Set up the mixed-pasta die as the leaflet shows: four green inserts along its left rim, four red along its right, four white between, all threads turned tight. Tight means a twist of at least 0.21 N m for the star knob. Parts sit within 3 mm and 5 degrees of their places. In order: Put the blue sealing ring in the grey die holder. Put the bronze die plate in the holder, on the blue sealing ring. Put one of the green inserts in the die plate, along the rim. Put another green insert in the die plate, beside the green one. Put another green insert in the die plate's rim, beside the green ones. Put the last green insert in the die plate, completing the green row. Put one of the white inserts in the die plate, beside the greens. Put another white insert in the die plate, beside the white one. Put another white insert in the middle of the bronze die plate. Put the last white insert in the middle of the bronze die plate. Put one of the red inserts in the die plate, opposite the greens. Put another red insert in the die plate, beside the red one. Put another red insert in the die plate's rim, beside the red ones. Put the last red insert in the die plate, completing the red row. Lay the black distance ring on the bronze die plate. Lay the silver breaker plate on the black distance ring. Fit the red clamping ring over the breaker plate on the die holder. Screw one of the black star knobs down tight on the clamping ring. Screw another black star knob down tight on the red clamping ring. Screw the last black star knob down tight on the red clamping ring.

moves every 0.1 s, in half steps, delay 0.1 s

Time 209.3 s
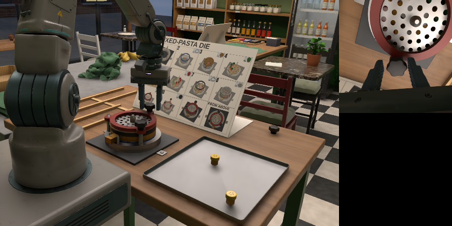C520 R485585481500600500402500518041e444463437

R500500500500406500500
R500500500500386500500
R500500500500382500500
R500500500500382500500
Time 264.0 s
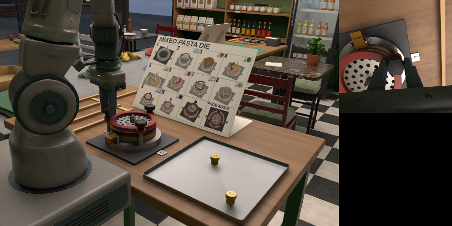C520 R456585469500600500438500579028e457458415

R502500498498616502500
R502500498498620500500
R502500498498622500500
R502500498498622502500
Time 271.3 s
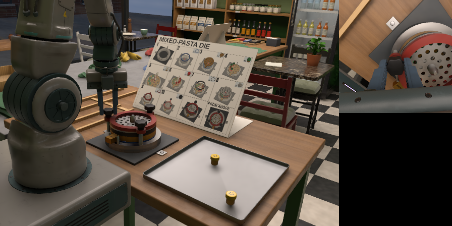C520 R456586469501600501600499501028e449457417

R502500498498622504500
R502500498500620502500
R502500498500620502500
R504500498500622502500
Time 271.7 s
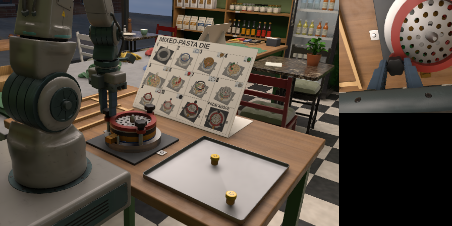C520 R456586469501600500563500423028e447457418

R504500498500622502500
R504500498500622500500
R504500498500622500500
R504500498500622500500
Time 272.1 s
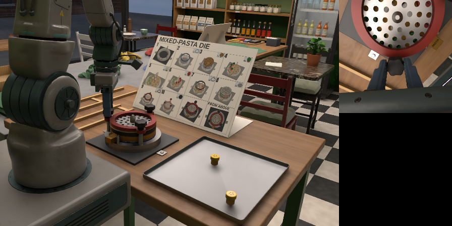C520 R455586469500600500479500402028e446457418

R504500498500622502500
R504500498500612502500
R504500498500596500500
R504500498500568500500
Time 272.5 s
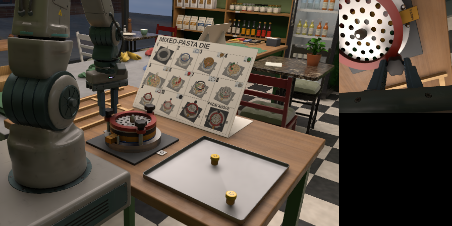C520 R455586469500600500413500451028e444457418

R504500498500534500500
hold
hold
R504500498500500500513
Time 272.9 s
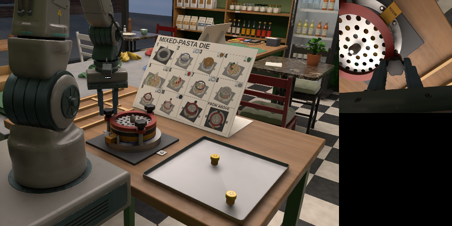C520 R455586469500600500404500471028e444457418

hold
hold
hold
R498500500500494500500
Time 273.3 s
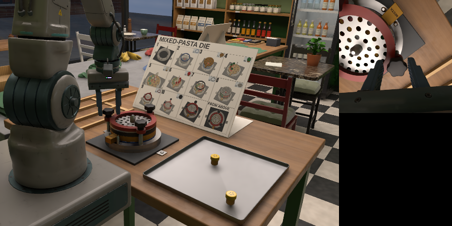C520 R456586469500600500404500471041e444457418

R500500500500452500500
R500500500500406500500
R500500500500386500500
R500500500500382500500
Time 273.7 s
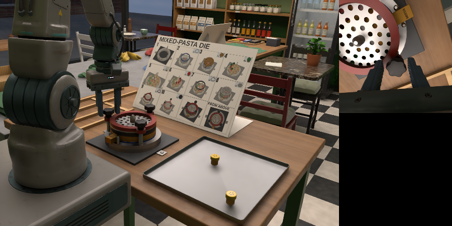C520 R456586469500600500427500431041e445457418

R500500500500380500500
R500500500500380500500
R500500500500382500500
R500500500500382500500
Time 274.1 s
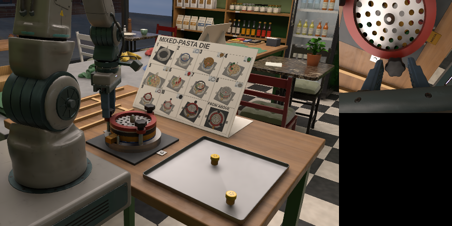C520 R456586469500600500508500400041e447457418

R500500500500382500500
R500500500500382500500
R500500500502382500500
R500500500502382500500e514500494
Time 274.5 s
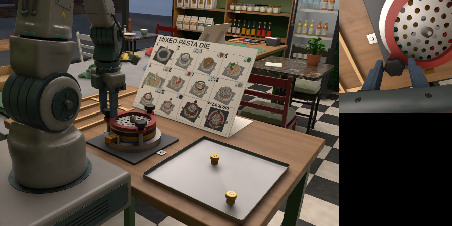C520 R456586469500600500582500443041e448457418

R500500498500382500500
R500500500500382500500
R500498500502382500500
R500498500502382500500
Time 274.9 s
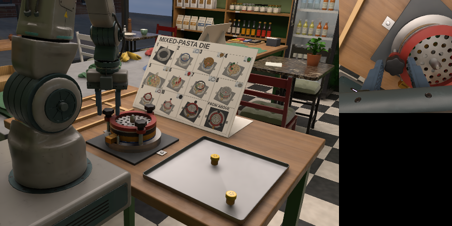C520 R456586469500600500596500529041e451457417

R500500500500382498500
R500500500500382498500
R500500500502382500500
R500500498502382500500
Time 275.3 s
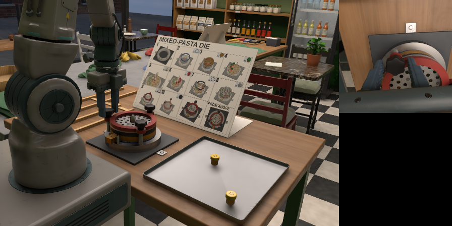C520 R456586469500600500538500592041e453457416

R500500500500382500500
R500500502500384500500
R500500500502404500500
R500500498502428500500
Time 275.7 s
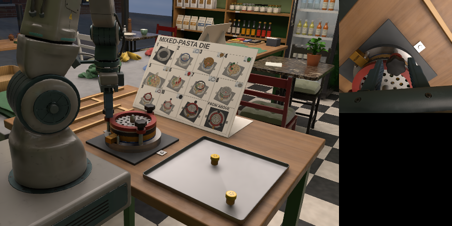C520 R456586469500600500454500589041e457458415

R500500500500450500500
R500500502500470500460
R500500500500486500500
hold
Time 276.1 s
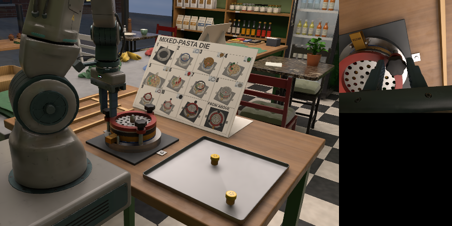C520 R456586469500600500428500569028e458458415

hold
R500500496500510500500
R500500496500550500500
R500500496498594500500
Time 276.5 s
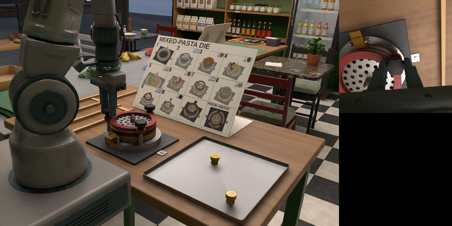C520 R456586469500600500432500574028e457458415

R500500498498616500500
R500500498498620500500
R500500498498620502500
R500500498498620502500
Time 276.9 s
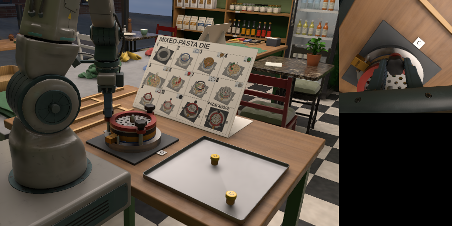C520 R456586469500600501510499599028e453457416

R500500498498618502500
R500500498498618502500
R502500498498618502500
R502500498498620502500
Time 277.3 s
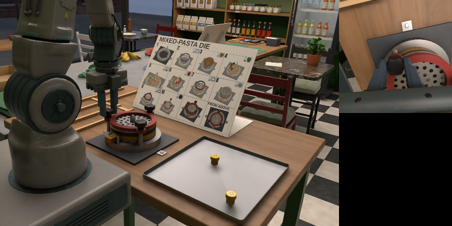C520 R456586469501600501584499555028e450457417

R502500500498620502500
R502500500498618502500
R502500500500618502500
R502500500500618502500
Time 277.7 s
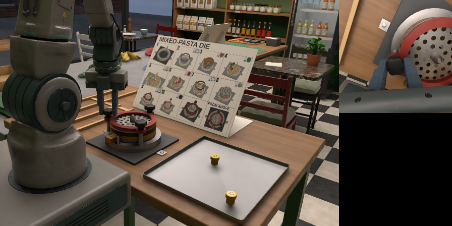C520 R455586469501600500595499469028e448457417

R504500500500618502500
R504500500500620502500
R504500498500620502500
R504500498500618500500
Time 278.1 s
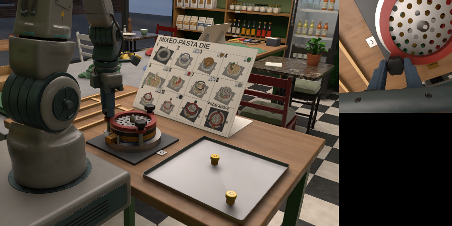C520 R455586469500600500536500407028e447457418

R504500498500618500500
R504500498500620500500
R504500498500620500500
R504500498500616500500
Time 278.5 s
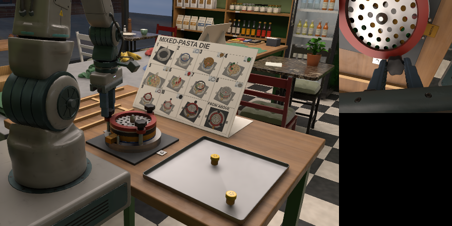C520 R455586469500600500450500414028e445457418

R504500496500602500500
R504500496500584500500
R504500496500552502500
hold
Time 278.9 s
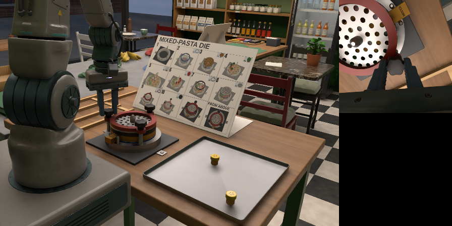C520 R455586469501600500407501464028e444457419

hold
R504500496498502500512
hold
hold
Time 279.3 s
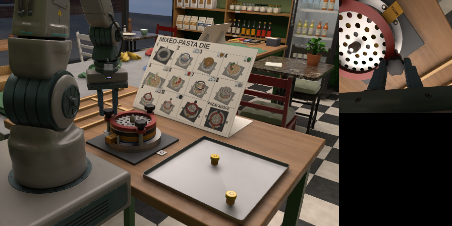C520 R456586469500600500405500468040e444457419

hold
R500500500500494500500
R500500500500456500500
R500500500500416500500
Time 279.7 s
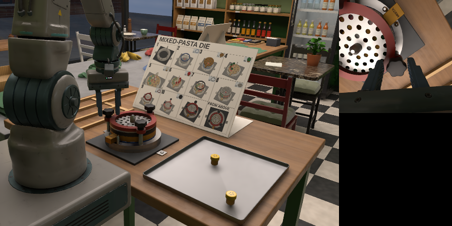C520 R456586469500600500407500463040e444457419

R500500500500396500500
R500500500500394500500
R500500500500394500500
R500500500500392502500
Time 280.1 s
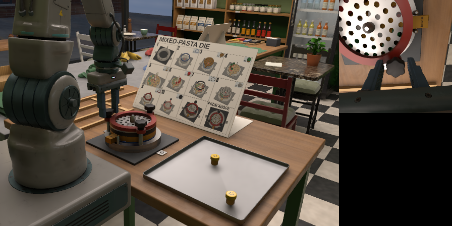C520 R456586469501600500459500409040e446457418

R500500500500392502500
R500500500502394500500e514500496
R500500500502394500500
R500500500500394500500
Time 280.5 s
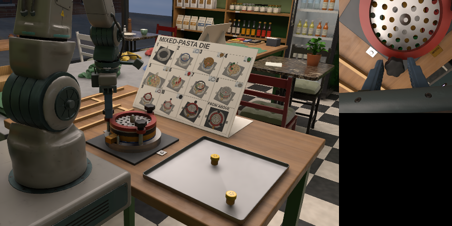C520 R456586469500600500537500407040e448457418

R500500500500392500500
R500500500500392500500
R500498500500394500500
R500498500502396500500
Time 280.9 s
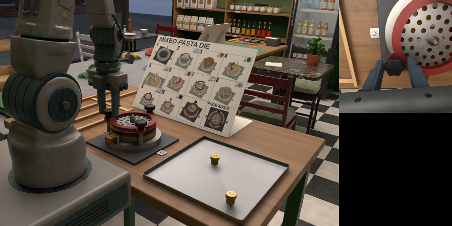C520 R456586469500600500593500463040e450457418

R500500500502410500500
R500500500500430500500
R500500500500452500500
R500500500500470500500
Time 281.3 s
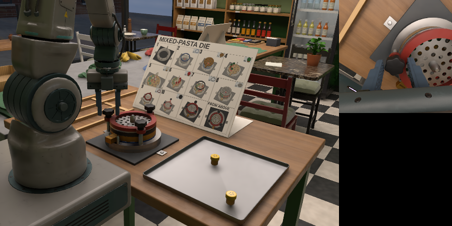C520 R456586469500600500597500523040e451457417

R500500500500486500500
hold
hold
R500500498500500500460
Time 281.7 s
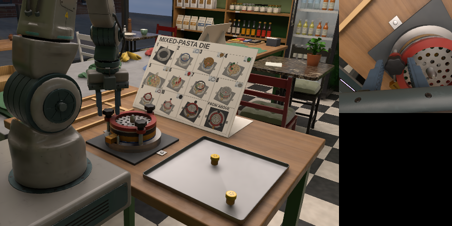C520 R456586469500600500595500533040e451457417

hold
R502500500
hold
R502500500500506498500
R502500500500536498500
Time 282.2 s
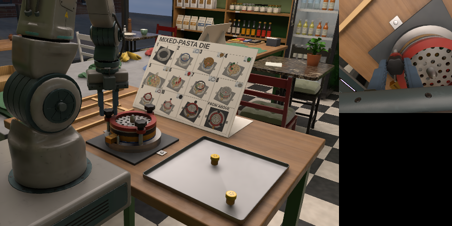C520 R456586469500600500595500533028e451457417

R502500500500572500500
R502500500500586500500
R502500500498580500500
R502500500498552500500
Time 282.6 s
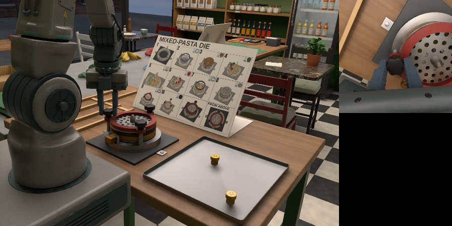C520 R455586469500600500599500486028e450457417

hold
hold
hold
R504500500500506500514
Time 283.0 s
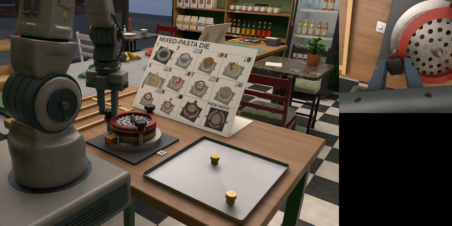C520 R455586469500600500596500473028e449457418

hold
hold
hold
hold
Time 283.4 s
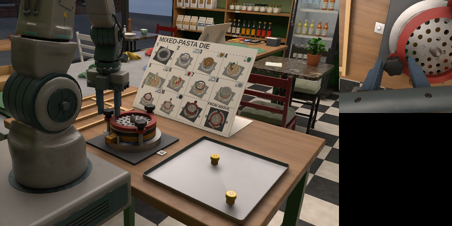C520 R456586469500600500596500471042e450457418

hold
R500478500
R504458502500504500500
R524458510500512500500
R548470520500524500504
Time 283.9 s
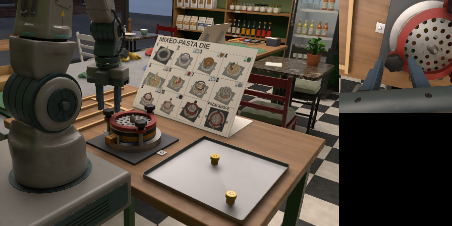C520 R457580469500600500595500469042e447456413

R576484534500538500500
R592494542500546500500
R592500542500546500500
R582502536500542500500
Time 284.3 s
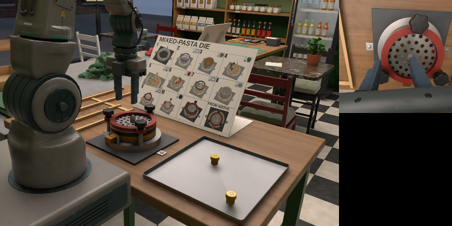C520 R473577477500600500582500443046e454458419

R558504524500530500500
R536506514500518498500
R516506506500508498500
R504502502
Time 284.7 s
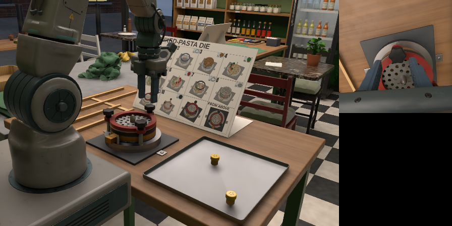C520 R485578482500600500569500428046e459460423

hold
hold
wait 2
R500516498
R502532498
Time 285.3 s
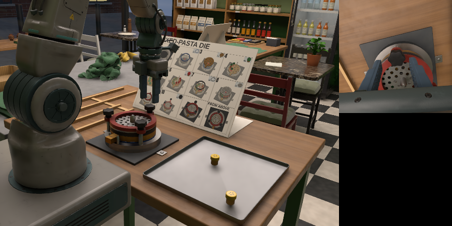C520 R485579482500600500569500428046e460461424

R502536500
R502530500
R502518498
hold
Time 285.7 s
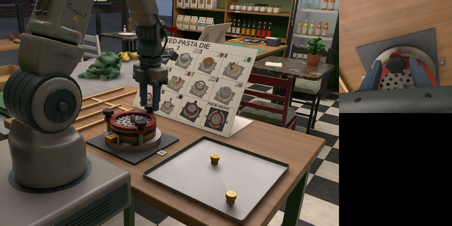C520 R485586482500600500569500428046e462462428

hold
R500500500500500500460
R500500500500500500460
R500500500500500500460
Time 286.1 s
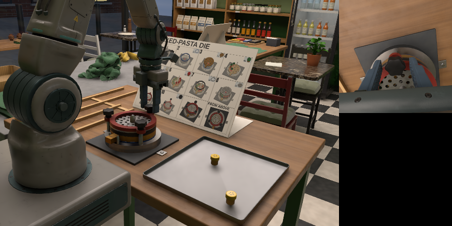C520 R485586482500600500569500428029e463463428

R500500500500500500490
R500500500500500500490
R500500500500500500490
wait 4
R500500500500518500500
R500500500500536500500
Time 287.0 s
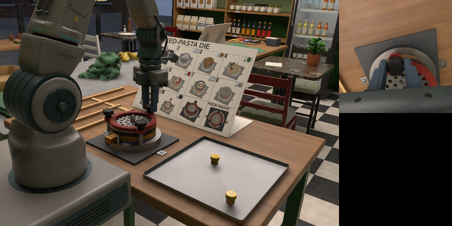C520 R485586482500600500566500425028e462463428

R500500500500546500500
R500500500500544500490
R500500500500530500490
R500500500500514500490
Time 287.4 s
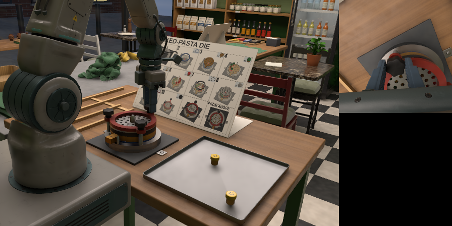C520 R485586482500600500545500411031e461462429

R500500500500506500490
hold
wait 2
R500500500500504500511
hold
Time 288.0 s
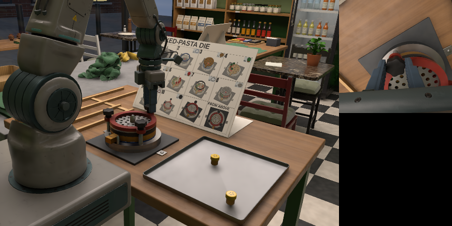C520 R485586482500600500544500410042e461462429

hold
hold
hold
hold
R500474500
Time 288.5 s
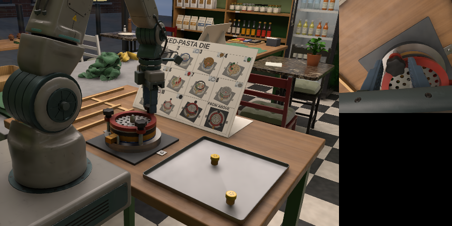C520 R485586482500600500543500410042e461462429

R500446498
R494420488
R486406474500500502528
R476404458
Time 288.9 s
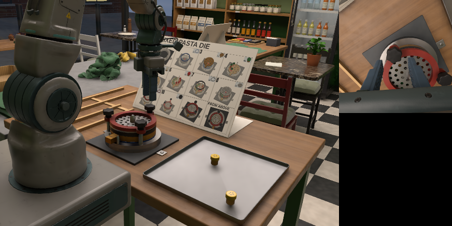C520 R484570479500600500543500410042e453458418

R468414446
R472434450
R480454466
R492478482
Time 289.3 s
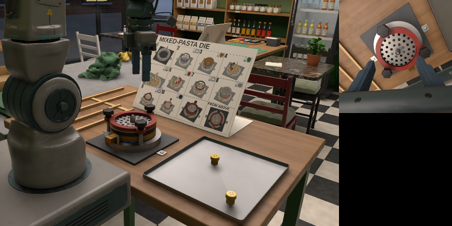C520 R478555469500600500543500410070e442454402

R498494494
R500500500500500500500
hold
hold
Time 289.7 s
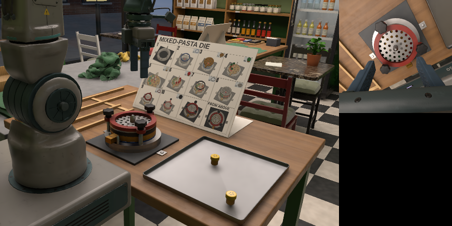C520 R478555468500600500543500410070e441454401

hold
hold
hold
hold
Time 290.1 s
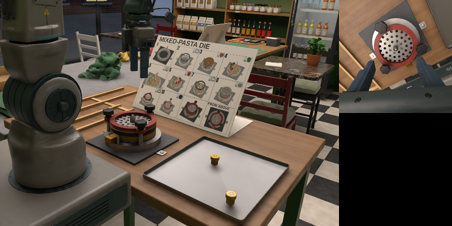C520 R478555468500600500543500410070e441454401

hold
hold
hold
hold
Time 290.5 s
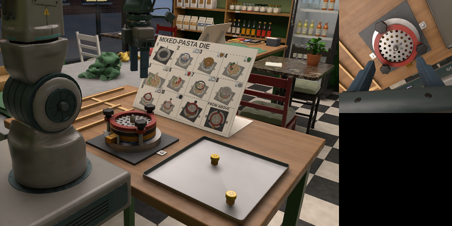C520 R478555468500600500543500410070e441454401

done
